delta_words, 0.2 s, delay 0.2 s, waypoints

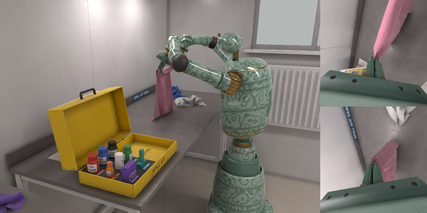R 85 312 2040, -48 86 18, 81 51 -31, 4. L -8 310 1796, -46 87 17, 82 49 -29, 3. Base. Camera 667, 0 30 96, 100 1 0

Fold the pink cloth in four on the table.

R near 1 tipaway 0 close 1 L down 1 near 1 tipright 1 close 2 B511587462
